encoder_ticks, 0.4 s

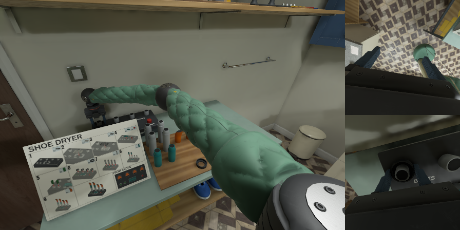R joints 86 17 -98 53 -92 76 -134, 1048 -117 85, 10 -2 -99, -17 -99 1, 57. L joints 20 117 -7 103 118 -98 8, 528 693 539, 0 0 -100, 0 -100 0, 110. Torso joints 682. Base. Head -35 33. Camera 136 -46 662, 68 -49 -54, -58 -81 1
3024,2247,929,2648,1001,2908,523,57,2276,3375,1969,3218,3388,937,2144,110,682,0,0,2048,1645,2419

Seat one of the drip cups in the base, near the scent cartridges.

3024,2246,929,2645,1001,2909,521,70,2275,3375,1969,3218,3388,937,2144,110,682,0,0,2048,1645,2419
